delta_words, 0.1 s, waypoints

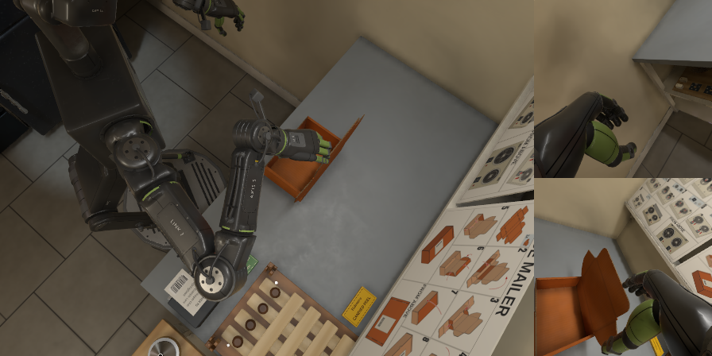R 113 857 361, 12 99 6, 98 -13 15, 93, tips 15 -7 124, 21 101 125, 4 101 125, -13 101 122, -28 100 104. L -93 1022 875, 10 99 5, -91 11 -41, 36, tips 15 -21 124, 21 -73 126, 4 -73 125, -12 -73 122, -28 -75 110. Base. Camera 1982, 3 95 32, 100 -3 0

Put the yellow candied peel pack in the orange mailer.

R right 28 up 19 near 73 tipaway 2 cw 8 tipleft 1t500500500i500500500m500500500r500500500l500501500 L near 1 open 1t500501500i500500500l500500500 B500500500
